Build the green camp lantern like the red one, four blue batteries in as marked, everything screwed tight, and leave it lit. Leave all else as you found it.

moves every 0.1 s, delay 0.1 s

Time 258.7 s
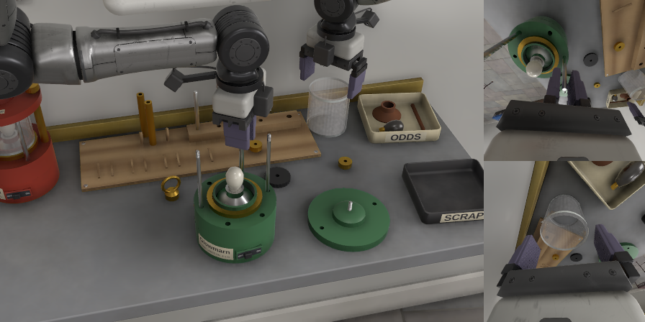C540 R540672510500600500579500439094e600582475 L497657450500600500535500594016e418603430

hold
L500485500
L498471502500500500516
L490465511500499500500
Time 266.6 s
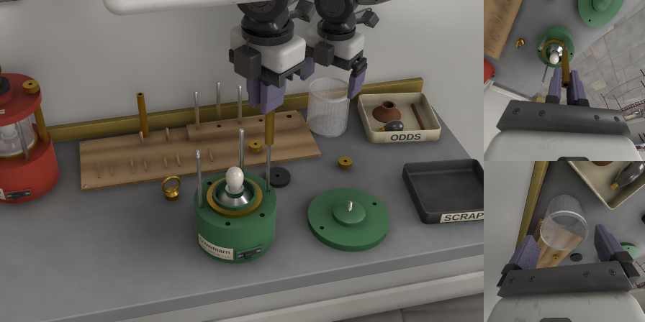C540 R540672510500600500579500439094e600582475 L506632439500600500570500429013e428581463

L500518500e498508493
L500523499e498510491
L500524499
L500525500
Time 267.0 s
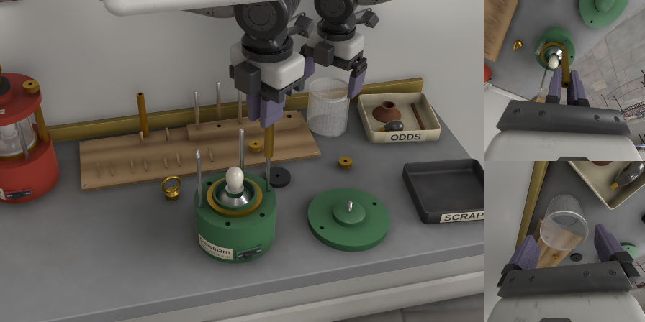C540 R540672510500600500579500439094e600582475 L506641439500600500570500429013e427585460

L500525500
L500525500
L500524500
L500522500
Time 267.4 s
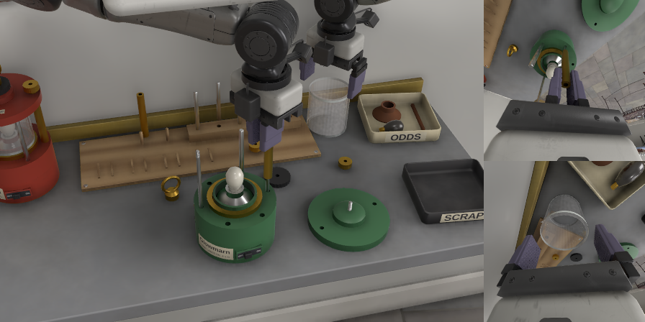C540 R540672510500600500579500439094e600582475 L506652439500600500570500429013e428588457

L500519500
L500512500
hold
hold
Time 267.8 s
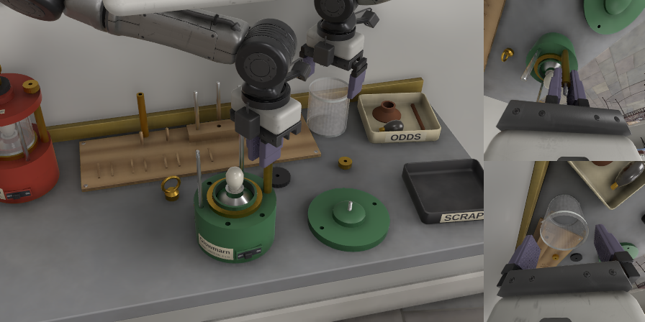C540 R540672510500600500579500439094e600582475 L506657439500600500570500429013e429589456

L500500500500500500510
L500500500500500500508
hold
hold
hold
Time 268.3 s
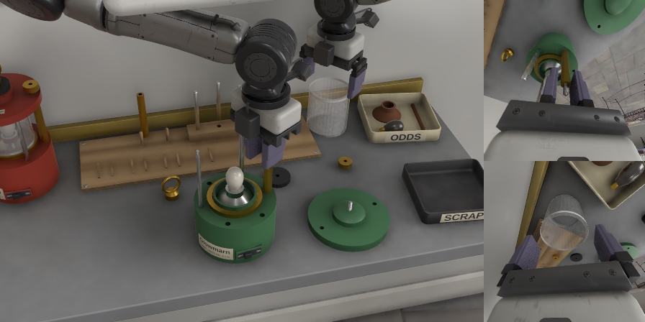C540 R540672510500600500579500439094e600582475 L506657439500600500570500429023e429589456

hold
hold
hold
L500486500
L500472501500499500511
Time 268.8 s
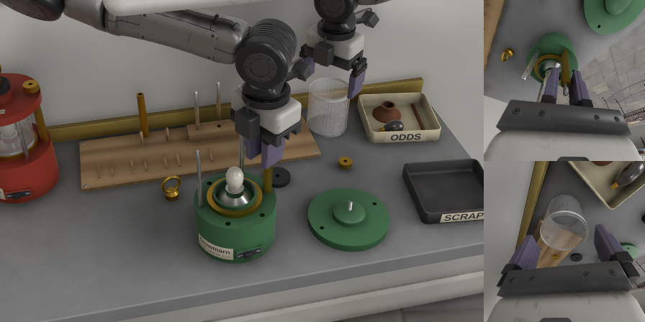C540 R540672510500600500579500439094e600582475 L506655439500600500570500429021e428589456

L498460503501495499500
L495458506501489499500
L484471517503475498500e474497495
L473488530504462497500e461503483
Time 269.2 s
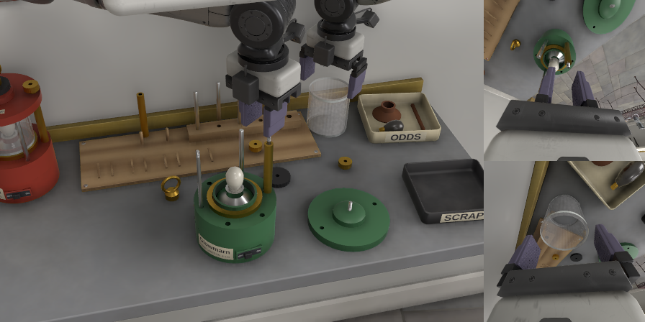C540 R541672510500600500579500439094e600582475 L503639443502600502582500443032e422585458

L467500533504455495500
L469504531504455494500
L473507529504455493500
L475508528504455492500
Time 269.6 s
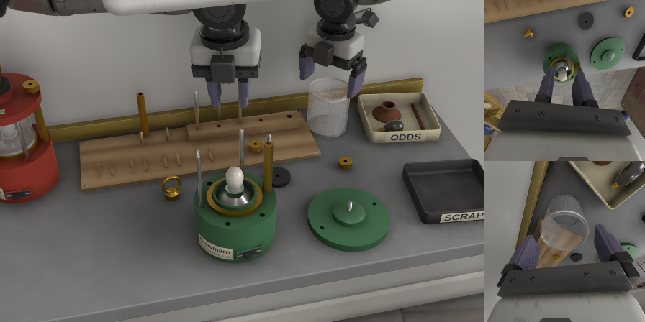C540 R540672510500600500579500439094e600582475 L490640456506599511600493505032e406588447

L475508527503456491500
L476507526502456490500
L477507525502456489500
L477508524502457488500
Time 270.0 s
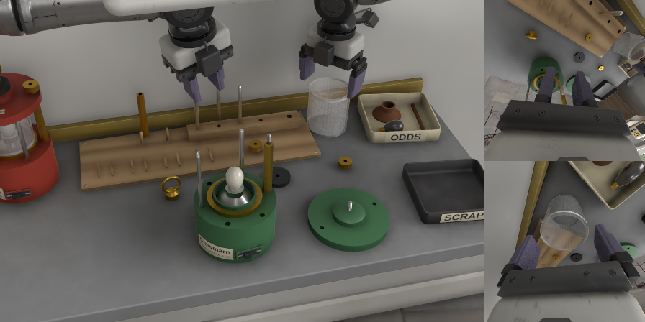C540 R540672510500600500579500439094e600582475 L480643467511597520574479564032e397591435

L477508525501457487500
L477507525500457486500
L477507525500457485500
L477507525500458484500
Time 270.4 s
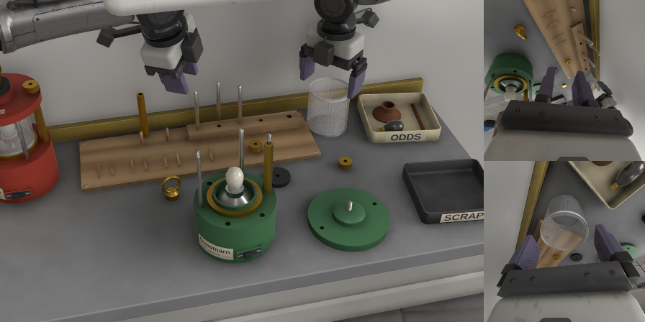C540 R540672510500600500579500439094e600582475 L471647478515595528516470594032e394595423

L476508526499458483500
L475509527499458482500
L474510528498459482500
L473512529498460481500
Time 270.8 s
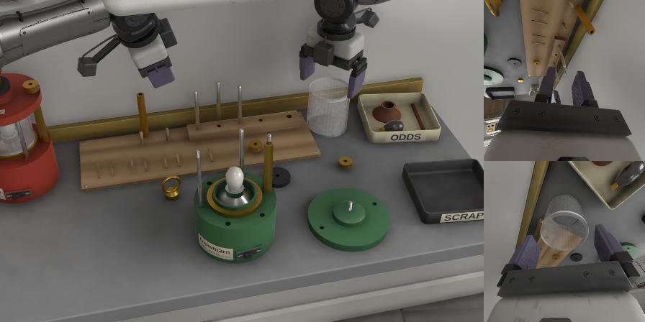C540 R540672510500600500579500439094e600582475 L460651490519591537452476584032e395598414

L473519530497460479500
L475526527497463480500
L484530517498475486500
L495528507499487493500
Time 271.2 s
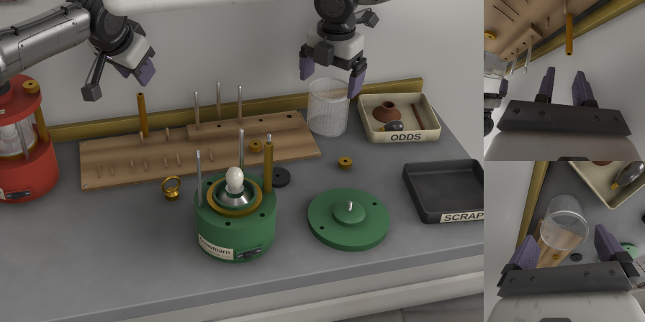C540 R540672510500600500579500439094e600582475 L450661500523587543413498550032e401603410

L500518501
hold
hold
hold
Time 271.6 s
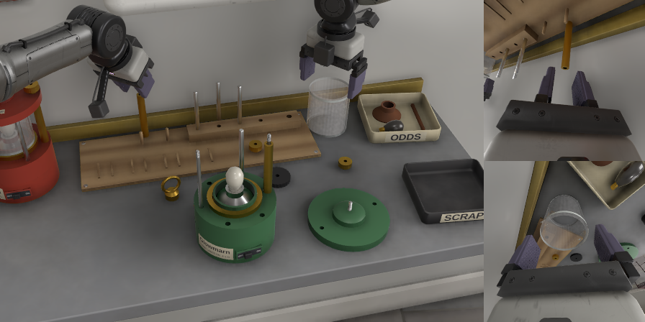C540 R540672510500600500579500439094e600582475 L450665501523587544411500546032e403604410

L501511500
L500522501
L501524501500500499500
L500520500
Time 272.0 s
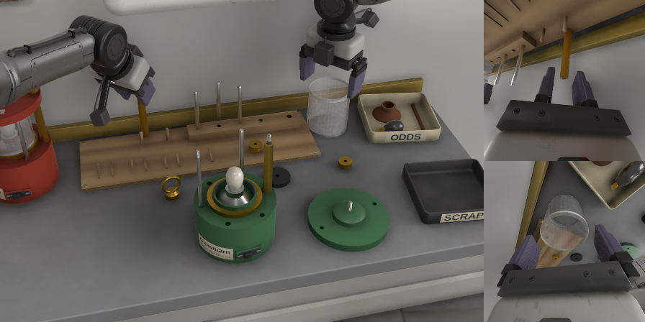C540 R540672510500600500579500439094e600582475 L450672501523587544411500546032e406605411

L499512500
L500505500
hold
L500500500500500500477
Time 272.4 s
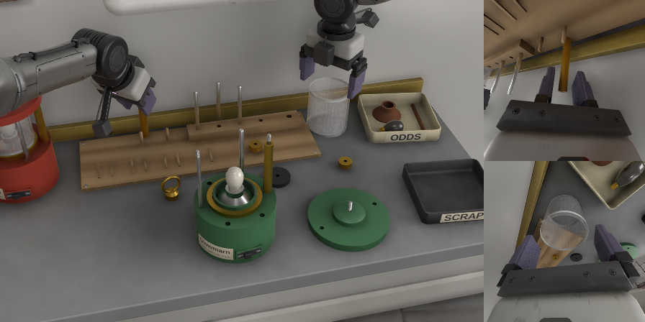C540 R540672510500600500579500439094e600582475 L450675501524587544411500546032e407605411

hold
hold
hold
hold
hold
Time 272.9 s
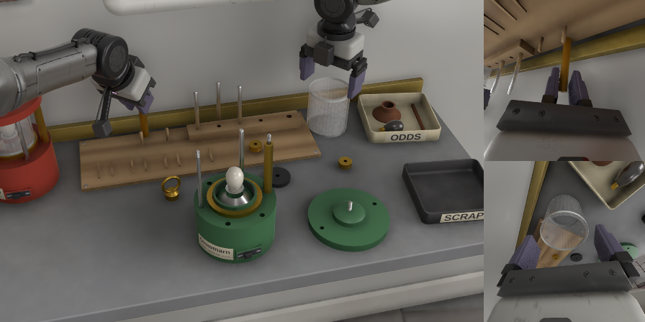C540 R540672510500600500579500439094e600582475 L450675501524587544411500546013e407605411

hold
hold
L500500500500500500495
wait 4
L500500500500500500504
hold
hold
L500487499500501501500
L501474497500504503500
L506463487498515508500
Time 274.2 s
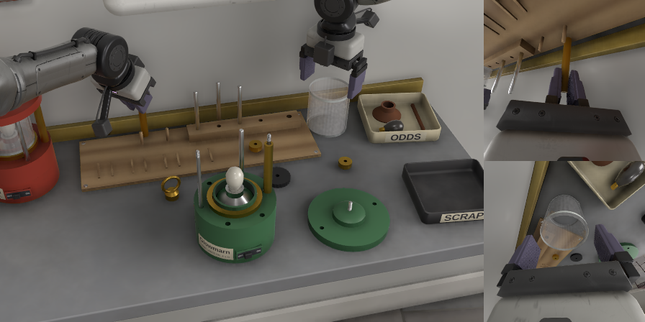C540 R541672510500600500579500439094e600582475 L450672501523587544412499547013e405605410

L513458474495527512500
L517460465493535514500
L518466461492538514500
L518471461492540512500
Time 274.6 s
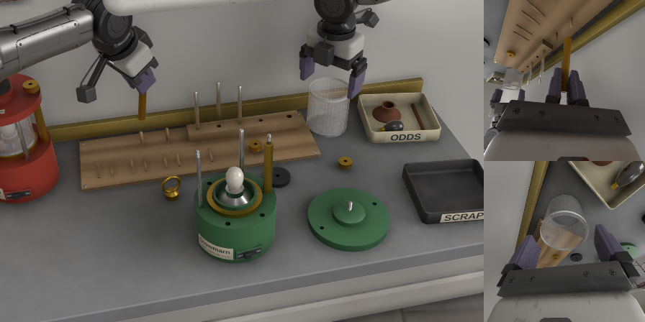C540 R540672510500600500579500439094e600582475 L455655489522593529438490578013e394598414

L518473462492541510500
L517474463492541507500
L516475464491541505500
L516476464491541503500
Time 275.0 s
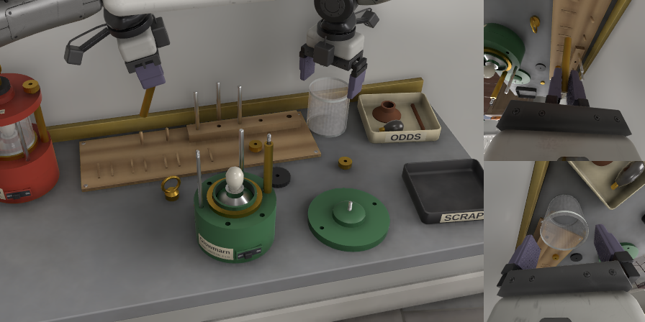C540 R540672510500600500579500439094e600582475 L462644473519598506493495600013e389592422

L517475464491542501500
L517475464490541498500
L517474463489541496500
L518473462489541493500
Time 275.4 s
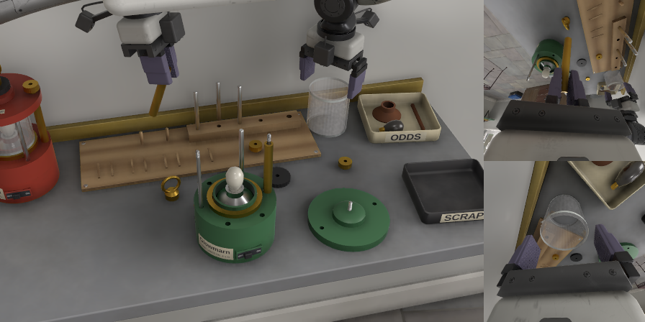C540 R540672510500600500579500439094e600582475 L469633458516597483551507586013e389588430

L520472460489540491500
L521472456489539488500
L522475455489536487500
L517491463491528489500
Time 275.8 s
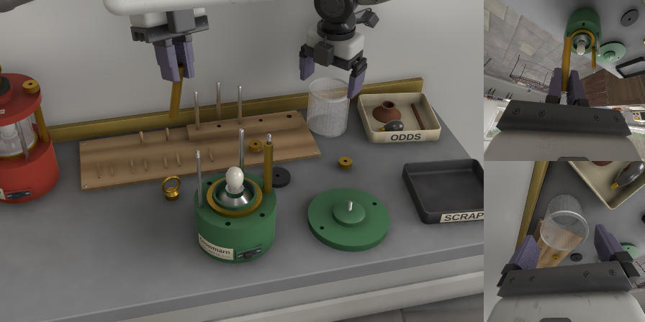C540 R540672510500600500579500439094e600582475 L477622440512591460590507543013e394588437

L512508475494519492500
L506516487497510496500
L503515496
L501509500
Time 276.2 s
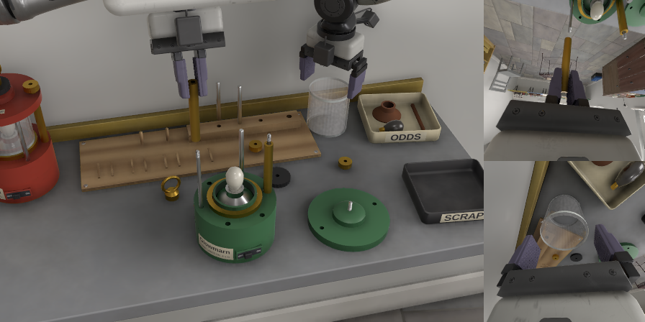C540 R540672510500600500579500439094e600582475 L481625431510587451598501520013e397590436

hold
hold
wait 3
L499500501
hold
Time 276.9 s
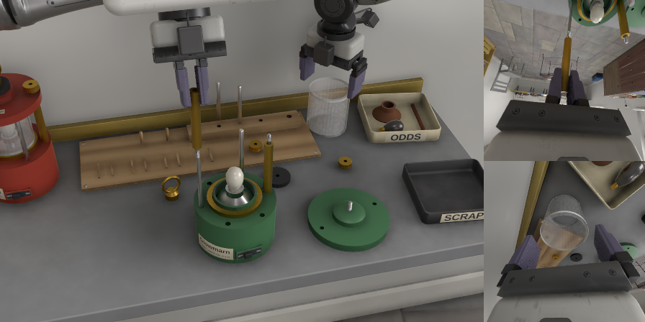C540 R540672510500600500579500439094e600582475 L481626431510587451598501520013e397591436

hold
hold
L500502500
L500505499
L500506499
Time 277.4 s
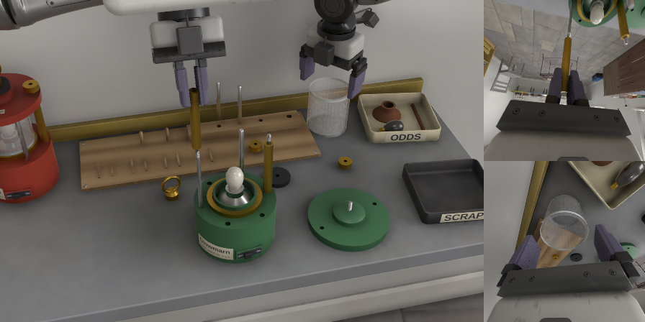C540 R540672510500600500579500439094e600582475 L481627431510587451598501520013e397591436

L500506500
L500504500
hold
hold
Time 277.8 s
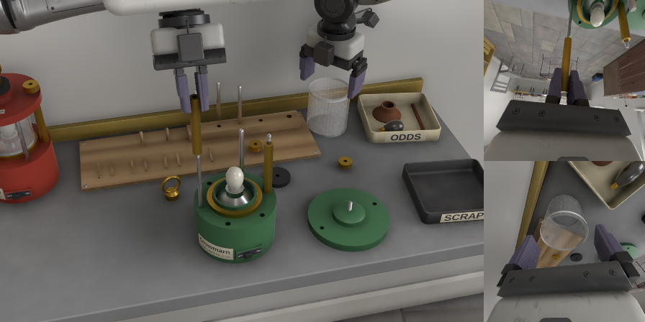C540 R540672510500600500579500439094e600582475 L481629431510587451598500520013e397591435

hold
L500503500
L500506500
L500507500
L500506500
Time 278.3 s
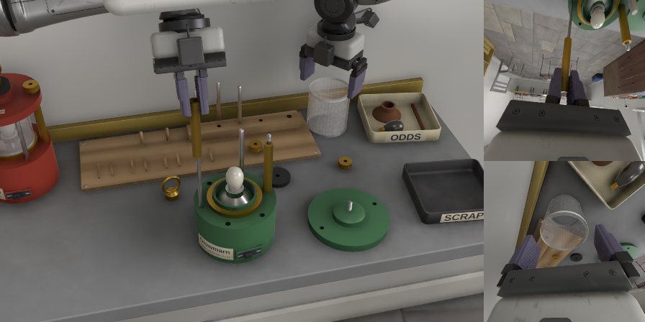C540 R540672510500600500579500439094e600582475 L481631431510587451598501520013e397591435

Le501503496
hold
hold
hold
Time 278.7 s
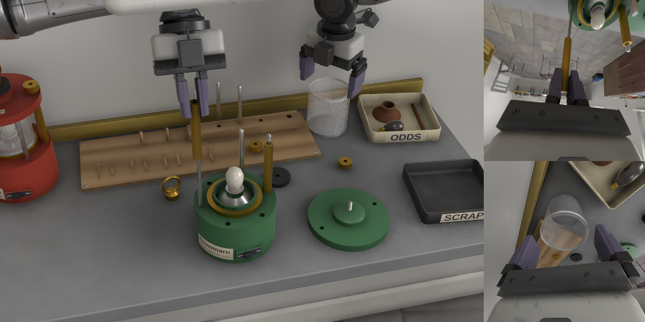C540 R540672510500600500579500439094e600582475 L481631431510586451598500520013e397592434

L501501500
L501498500
hold
L501499500
L501502500
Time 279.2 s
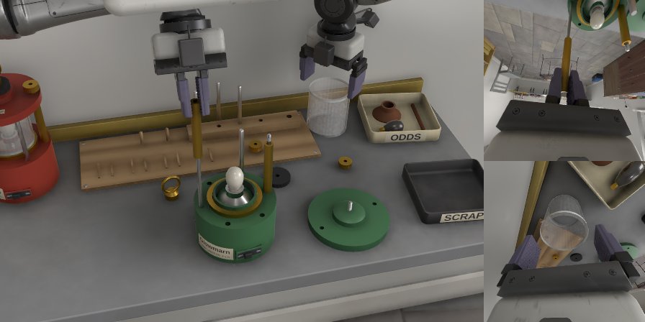C540 R540672510500600500579500439094e600582475 L481631431510587451598501520013e398592434

L501505500
hold
L500504500
hold
hold
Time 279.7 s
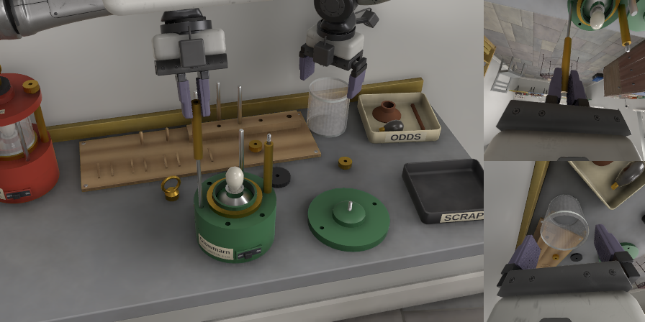C540 R540672510500600500579500439094e600582475 L482631431509586450598501520013e398592434

L500501499
L500498499
L500498498
L499499499
L499502499
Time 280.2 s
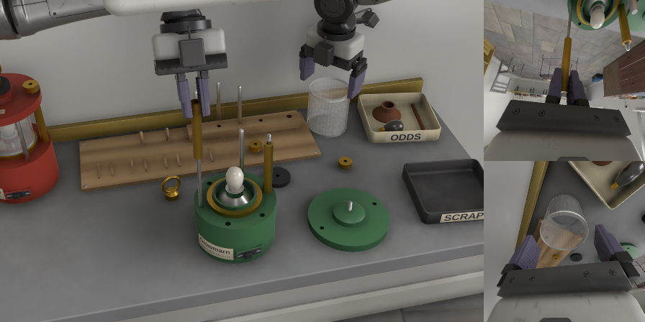C540 R540672510500600500579500439094e600582475 L481631431510587451598501520013e397592434

L500505500
hold
L500504500
L500504499500500500500
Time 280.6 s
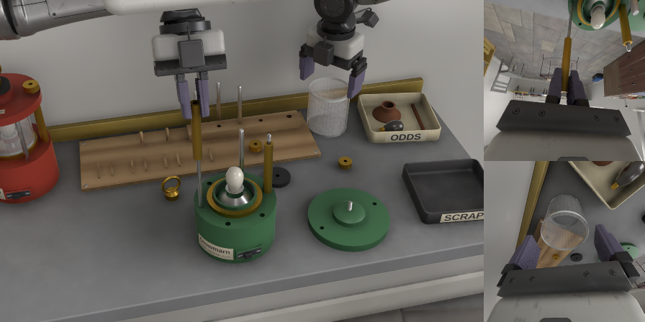C540 R540672510500600500579500439094e600582475 L481631431510586451598501520013e398592434

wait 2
L500501500
L500498501
L500498503
L500499503
